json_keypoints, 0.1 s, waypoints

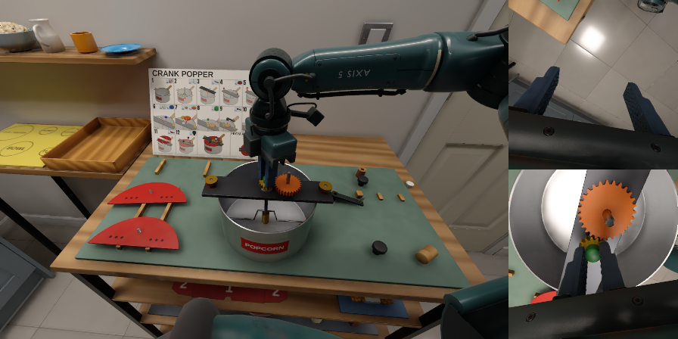R 426 -120 1008, -1 0 -100, -97 -23 1, 16. L 364 360 1032, 0 -1 -100, -100 -8 0, 78. Base. Head -13 41. Camera 112 -19 1313, 74 -17 -65, -23 -97 0
{"right": {"points": [426.6, -120.1, 1128.2, 443.5, -116.1, 1008.1, 408.3, -124.2, 1008.3]}, "left": {"points": [364.0, 361.0, 1152.5, 315.7, 356.1, 1032.4, 413.1, 364.2, 1032.6]}, "base": [0.0, 0.0, 0.000], "head": [-0.229, 0.708]}

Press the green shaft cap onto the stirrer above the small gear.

{"right": {"points": [426.4, -120.9, 1128.0, 450.1, -115.3, 1007.8, 401.2, -126.6, 1008.2]}, "left": {"points": [364.7, 361.5, 1151.5, 316.3, 355.7, 1031.5, 413.7, 364.2, 1031.6]}, "base": [-0.5, 0.1, 0.000], "head": [-0.227, 0.708]}
